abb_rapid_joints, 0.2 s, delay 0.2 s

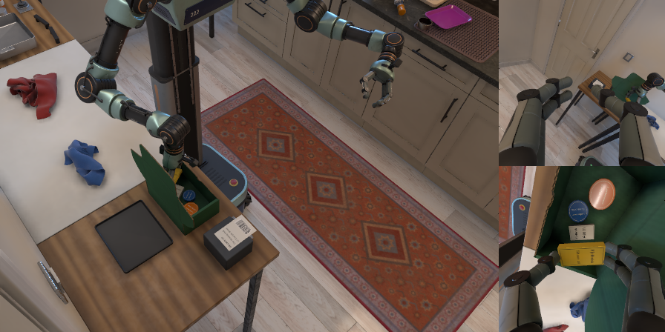R joints -13 34 113 32 -102 78, 331 -375 122, -10 -4 -99, 41 -91 0, 63, tips 0 -40 146, 12 40 146, -12 40 147. L joints 39 18 56 90 -82 33, 675 188 344, 33 -92 -22, -82 -39 42, 28, tips 0 23 145, 12 -22 147, -12 -22 147. Torso joints 921. Base. Camera 1044 -842 1281, -39 47 -80, 72 69 5
T_ROB_R: MoveAbsJ [-13.0,34.4,113.2,32.4,-102.3,78.3], vmax, fine, tool0;
T_ROB_R: g_MoveTo 62.9;
T_ROB_R: Set_thumb [0.0,-40.2,145.6];
T_ROB_R: Set_index [11.5,39.8,146.3];
T_ROB_R: Set_middle [-11.5,39.8,146.7];
T_ROB_L: MoveAbsJ [39.2,18.4,55.5,90.4,-82.3,33.5], vmax, fine, tool0;
T_ROB_L: g_MoveTo 27.6;
T_ROB_L: Set_thumb [0.0,23.0,145.3];
T_ROB_L: Set_index [11.5,-21.7,146.6];
T_ROB_L: Set_middle [-11.5,-21.7,146.6];
Set_torso [920.6];
Set_base [0.0,0.0,0.0];

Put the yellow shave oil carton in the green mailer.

T_ROB_R: MoveAbsJ [-13.0,33.7,112.5,31.6,-101.7,77.3], vmax, fine, tool0;
T_ROB_R: g_MoveTo 48.0;
T_ROB_R: Set_thumb [0.0,-30.8,144.5];
T_ROB_R: Set_index [11.5,32.7,145.5];
T_ROB_R: Set_middle [-11.5,32.2,145.9];
T_ROB_L: MoveAbsJ [39.2,18.4,55.6,90.5,-82.3,33.5], vmax, fine, tool0;
T_ROB_L: g_MoveTo 27.7;
T_ROB_L: Set_thumb [0.0,22.6,146.0];
T_ROB_L: Set_index [11.5,-21.8,147.0];
T_ROB_L: Set_middle [-11.5,-21.8,147.0];
Set_base [0.0,0.1,0.0];
